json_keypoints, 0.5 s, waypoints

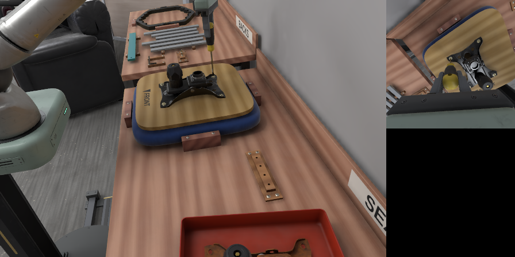R 648 310 257, 0 0 -100, -46 -89 0, 31. Base. Camera 493 -770 624, 4 81 -58, 99 -13 -11
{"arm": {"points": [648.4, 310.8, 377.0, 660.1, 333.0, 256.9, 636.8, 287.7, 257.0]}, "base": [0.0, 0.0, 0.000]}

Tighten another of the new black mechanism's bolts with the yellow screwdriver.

{"arm": {"points": [598.9, 310.1, 431.4, 600.5, 330.6, 311.4, 597.9, 289.2, 311.4]}, "base": [0.0, -0.2, 0.000]}
